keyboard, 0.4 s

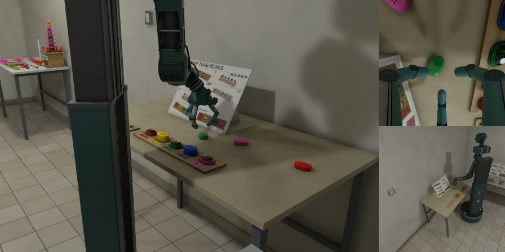R 43 439 1295, 0 100 -2, -99 -1 -11, 56, tips 0 -36 142, 32 18 142, -31 18 142. Base. Camera 495, 0 32 95, 100 0 0

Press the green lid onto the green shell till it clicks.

> d7 f10 w2 q1 x1
